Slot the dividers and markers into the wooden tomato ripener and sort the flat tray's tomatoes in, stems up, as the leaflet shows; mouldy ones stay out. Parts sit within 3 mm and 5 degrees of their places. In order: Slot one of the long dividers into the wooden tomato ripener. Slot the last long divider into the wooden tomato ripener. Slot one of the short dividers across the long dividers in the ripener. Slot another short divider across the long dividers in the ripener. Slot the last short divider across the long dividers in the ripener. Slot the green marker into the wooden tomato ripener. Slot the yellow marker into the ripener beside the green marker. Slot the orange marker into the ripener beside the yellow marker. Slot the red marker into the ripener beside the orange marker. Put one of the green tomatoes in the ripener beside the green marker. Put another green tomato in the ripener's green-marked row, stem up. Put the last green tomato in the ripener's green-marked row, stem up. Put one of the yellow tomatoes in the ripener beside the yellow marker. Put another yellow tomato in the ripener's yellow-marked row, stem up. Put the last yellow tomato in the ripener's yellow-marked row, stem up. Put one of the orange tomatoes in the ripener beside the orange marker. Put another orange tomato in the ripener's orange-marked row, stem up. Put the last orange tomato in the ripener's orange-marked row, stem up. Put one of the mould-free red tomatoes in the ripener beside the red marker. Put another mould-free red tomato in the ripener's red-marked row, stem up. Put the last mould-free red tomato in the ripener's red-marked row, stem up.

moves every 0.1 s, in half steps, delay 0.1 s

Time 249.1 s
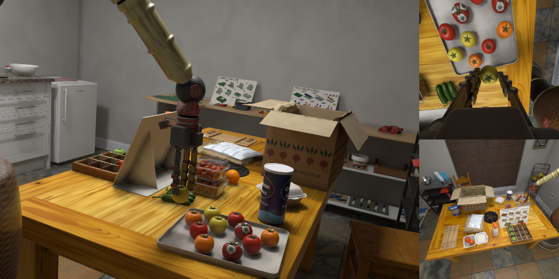C513 R488595513501600500451500413046e418451482

R406496563500498500500
R406496563
R404496564501498502500
R404496564
R406498563
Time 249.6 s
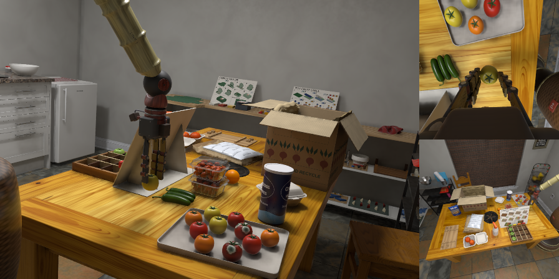C513 R463595530501600499453500412046e405447490

R408496562
R408496562501498502500
R406496563
R407496565501498502500
R413496569
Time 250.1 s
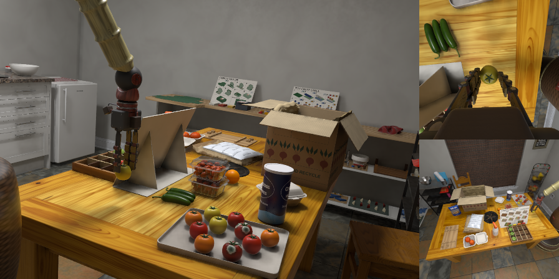C513 R438595548501600499454500411046e393445498

R419496575503498501500
R427498584
R437498590
R451498597501498502500
R467496605
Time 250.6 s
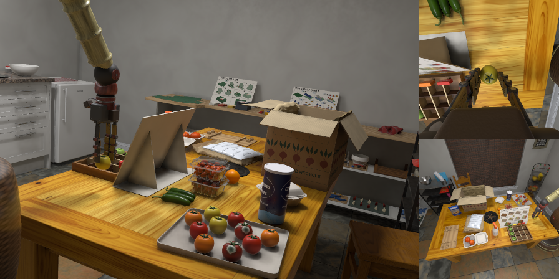C513 R419595570501600499455500411046e385448510

R482496609
R494496612503498501500
R509496611
R520496610
R532496607
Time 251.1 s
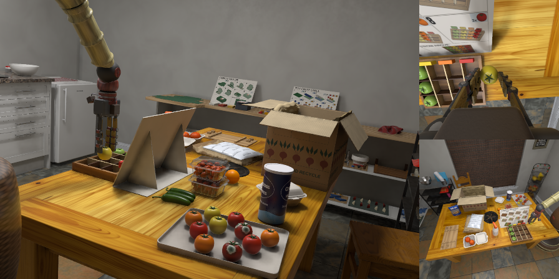C513 R416595599501600499456499410046e386460526

R537496604503498501500
R539496603
R541498602
R541500602504498498500
R537508595
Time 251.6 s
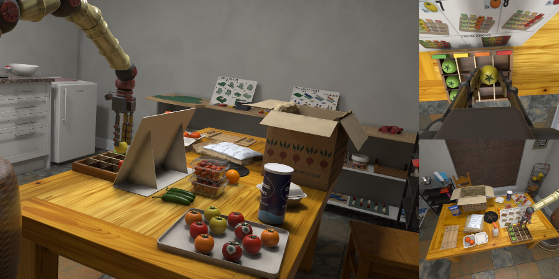C513 R426595628500600499457499410046e392480542

R529526573
R517544545502500499500
R510542520
R504528505
R501510497
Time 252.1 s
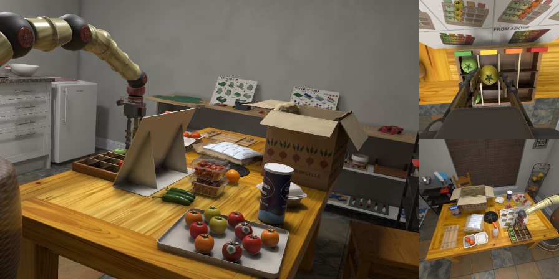C513 R432604643500600499458499409046e395498550

hold
hold
hold
hold
R502496495
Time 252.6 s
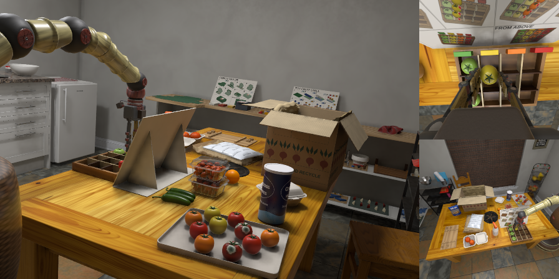C513 R432606643501600500458500409046e395498550

R503496492
hold
hold
hold
R512506488
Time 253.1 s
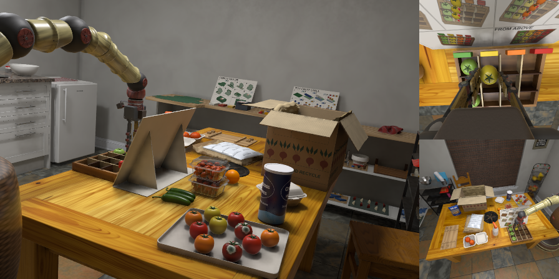C513 R432606642501600500458500409046e395497550

R522516481501498502500
R520528481
R509536491
R500534496
R498522496500500500508
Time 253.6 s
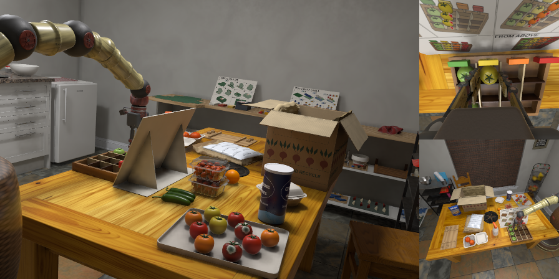C513 R435614640500600500459500409046e398502550

R498506496
hold
hold
hold
hold
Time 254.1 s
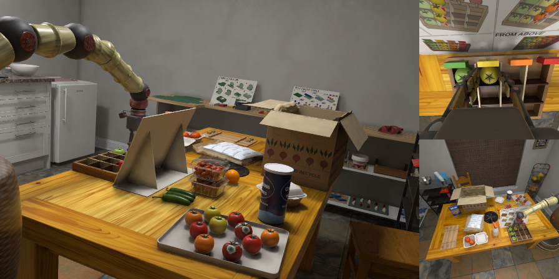C513 R435615640500600500459500409054e398503550

hold
hold
hold
hold
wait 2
R497474495
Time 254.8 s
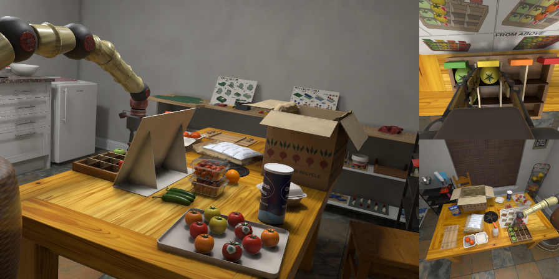C513 R435615640500600500459500409054e398502551

R496454487
R487434469502498499500
R475434443500496500508
R463450418500492500500
R456476399498490501500
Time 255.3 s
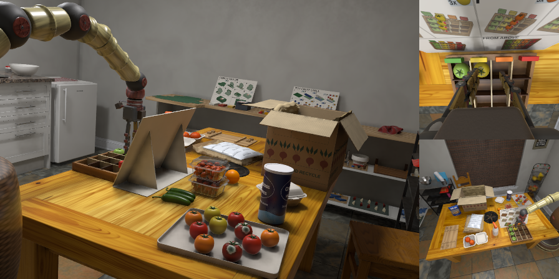C513 R430602629500600501461501408054e394482542

R452494392498490501500
R453496394498490501500
R452498392498490501500
R454496391498490501500
R457496389498490501500
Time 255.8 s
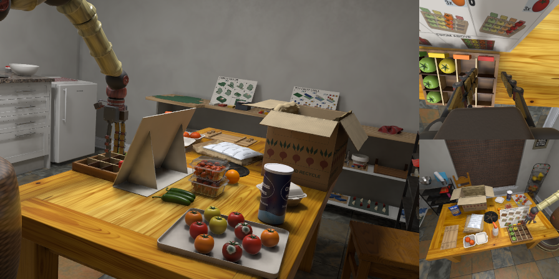C513 R418602601501600501470501405062e387463527

R466496388496488502500
R480496385496490502500
R496496386498490501500
R517496387498490501500
R536498391498490501500
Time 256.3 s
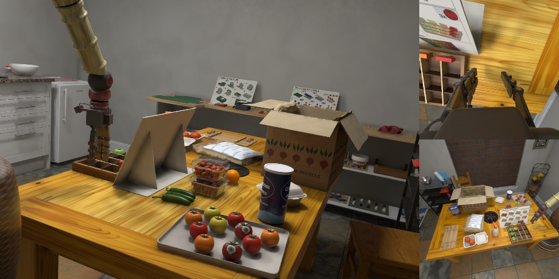C513 R414602572500600501480501402062e385451511

R559498402498490501500
R576498414498490501500
R590496430497488499500
R599496439497488499500
R603496448497490499500
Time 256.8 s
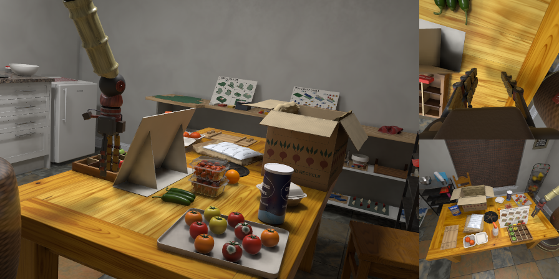C513 R434602551500600501490501401062e395449501

R608496452499490498500
R610496456499490498500
R609498454499490498500
R609498454499490498500
R611496453499490498500
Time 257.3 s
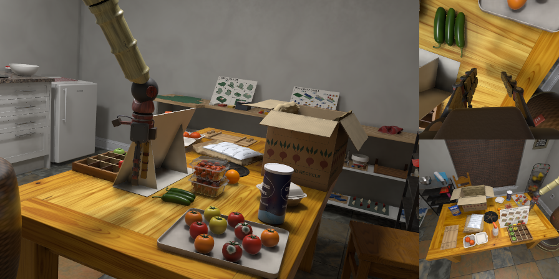C513 R462602538499600501499501400062e409453495

R611496453499490498500
R609498454498488496500
R607498455498488496500
R608496457499490498500
R608496457499490498500
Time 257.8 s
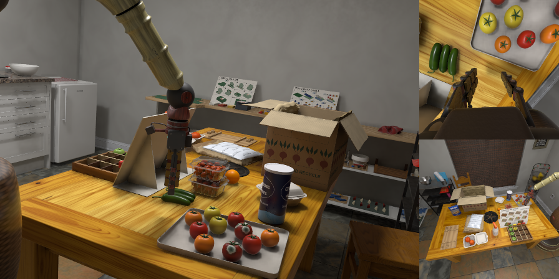C513 R490602526499600500509500400062e424460489

R607496455501490497500
R604498454501490497500
R601498456499490498500
R588506462499492498500
R572516470498494496500
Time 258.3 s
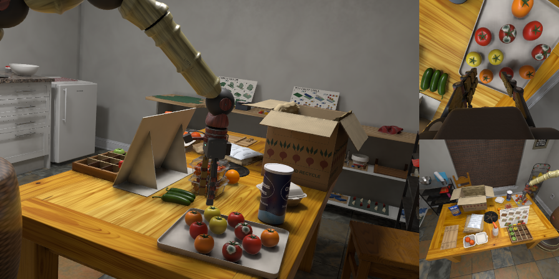C513 R518603514499600501518501402062e439471484

R542522482
R516522492
R502510499501500497500
hold
hold
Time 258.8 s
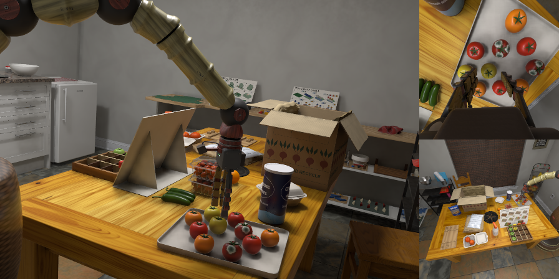C513 R524608512500600500519500402062e443476483

R497498499
hold
hold
R496496502
R495496504
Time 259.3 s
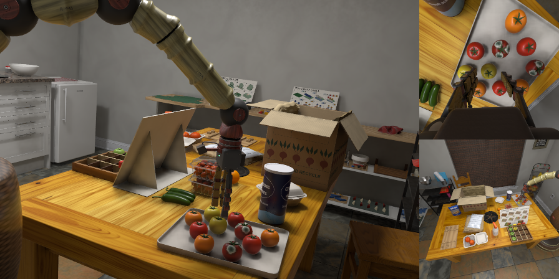C513 R524608512500600500519500402062e443476483

hold
hold
hold
R495518498
R492540497
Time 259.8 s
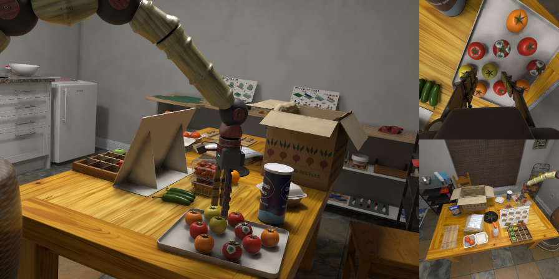C513 R524609512500600500519500402062e444477483

R492546497498500501500
R496534500
R496518500
hold
R497494499
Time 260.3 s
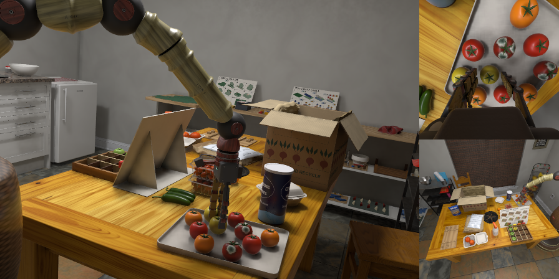C513 R523618512500600500519500402062e446482484

R497494499500498500482
hold
R498498501500500500500
hold
R497496499
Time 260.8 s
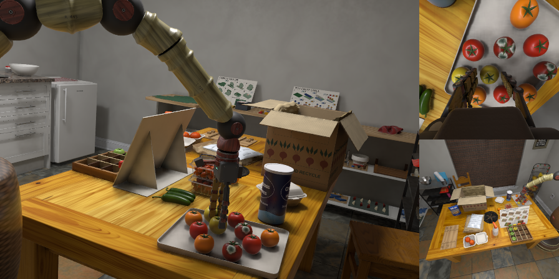C513 R523618512500600500520500402059e446482485

hold
hold
hold
hold
hold
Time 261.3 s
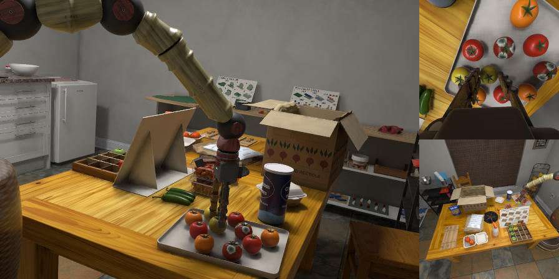C513 R523618512500600500520500402046e446482484

R497476499
R496452500
R495420503
R484406503
R460412513500502500500
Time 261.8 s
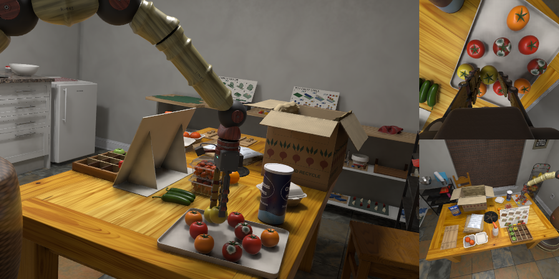C513 R522604512500600500520500402046e441473483

R429432523500506500500
R407460532500508500500
R395480535500510500500
R389494536499510503500
R390496538499510503500
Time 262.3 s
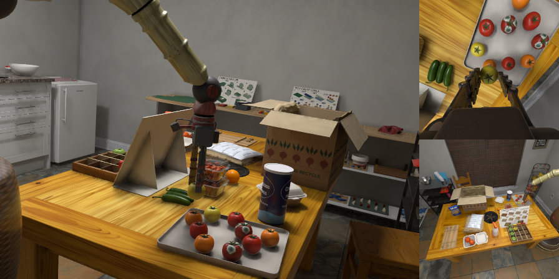C513 R498595521501600500513500401046e425458486

R389498536501512502500
R389496536501512502500
R387494537501510502500
R389494536501510502500
R389498536501510502500
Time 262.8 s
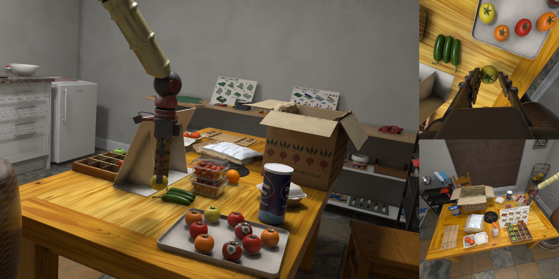C513 R469595531501600500502500400046e409449489

R390498538501510502500
R390496540501510502500
R395496544501512502500
R399496553499512503500
R404498564499510503500
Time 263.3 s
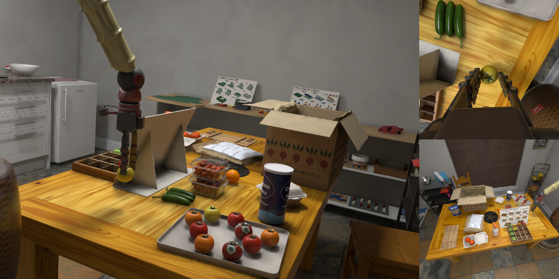C513 R441595543501600499492499400046e395445494

R414496575501510502500
R425496583503510501500
R439496594503510501500
R449498600501510502500
R464498609501512502500
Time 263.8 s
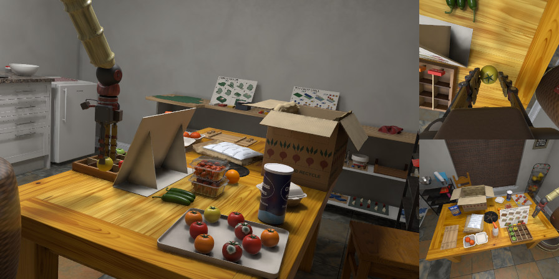C513 R422595566501600499483499401046e387448506

R477496613503512501500
R489496614503510501500
R496496615503510501500
R500496615503510501500
R502496615503510501500
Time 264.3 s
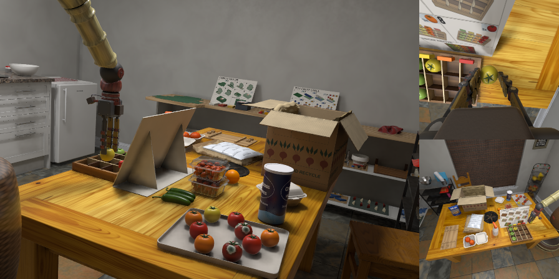C513 R419595597500600499473499404046e387458523

R504496614503512501500
R504496614503512501500
R504496614504510498500
R501498613504510498500
R500500611502510499500
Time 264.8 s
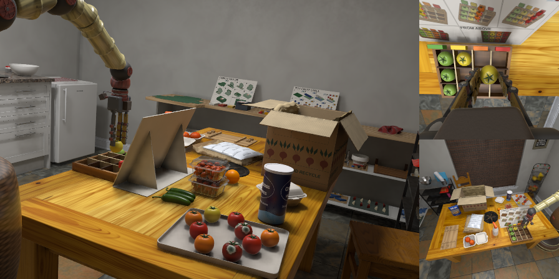C513 R419595628500600499463499407046e388476540

R504506605502510499500
R504526581504508500500
R503544552504504500500
R502542523
R501528506
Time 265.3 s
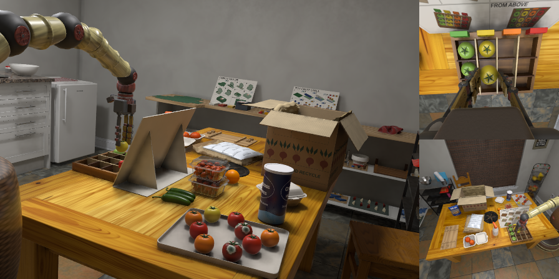C513 R420603647500600499458499409046e389498553

R499512498
R500502496
hold
hold
hold
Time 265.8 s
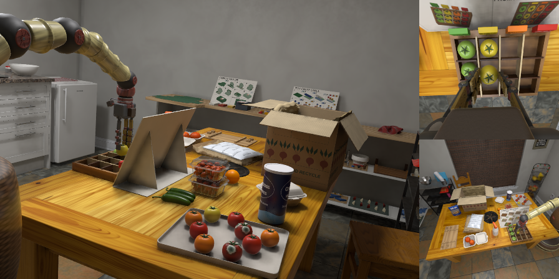C513 R420606647500600500458500409046e389499553

hold
R501494493
hold
R502494495
hold
R500496496
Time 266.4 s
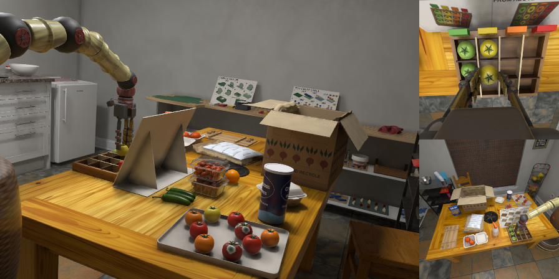C513 R420605647500600500458500409046e389498553

hold
R500506496
R498520496
R498534496
R498536496
R500528496
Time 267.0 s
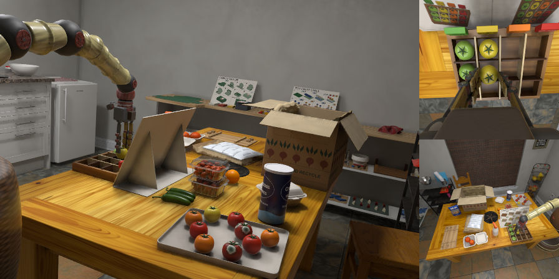C513 R420611647500600500458500409046e390503554

R500518496500500500508
R501504497
hold
R500496496
hold
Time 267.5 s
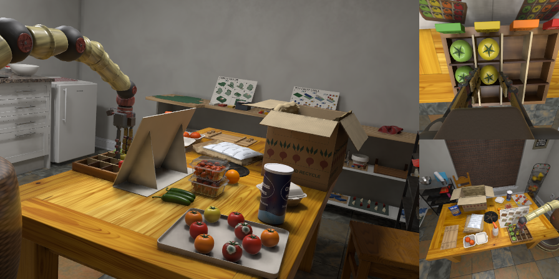C513 R420615647500600499458500409051e390505554

hold
hold
hold
R499476494
R499454489
R499432470
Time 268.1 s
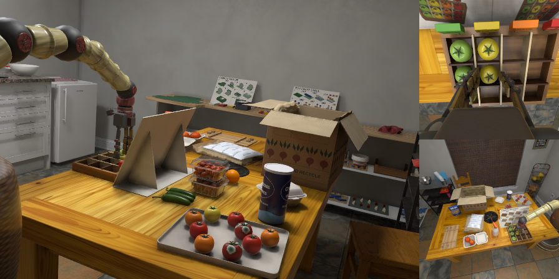C513 R420613647500600499458500409054e390501553

R498430441500500500508
R498442414
R498462394
R496478386
R496484386
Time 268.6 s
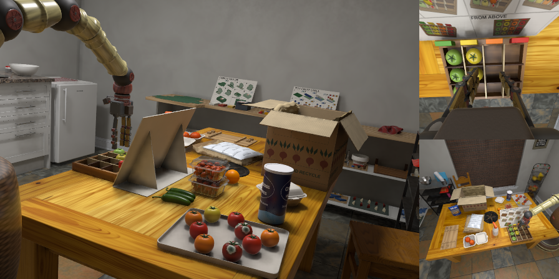C513 R419600627501600501458501409055e388475539

R496486386
R496484386
R496482386
R498484385
R500486385
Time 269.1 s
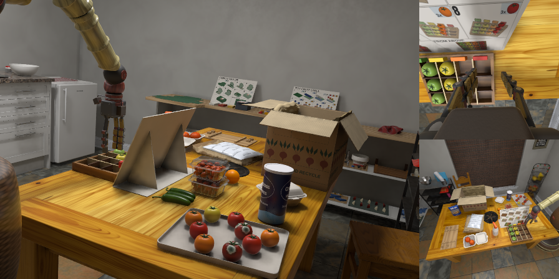C513 R418597598501600501458501409062e386458521

R501486384
R505484386
R509484387498502501500
R517486389
R529486395498500501500
